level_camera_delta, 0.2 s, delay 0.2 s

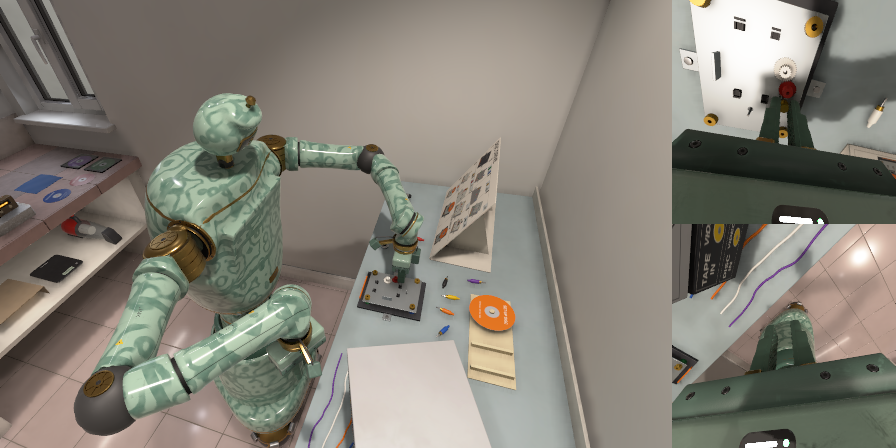R -111 723 398, 0 100 1, -74 0 -67, 18. L 156 810 733, 0 100 0, 31 0 95, 11. Base. Camera 857, -3 63 78, 100 5 0

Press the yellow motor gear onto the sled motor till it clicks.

R500500500 L500506501500500500490 B500500500
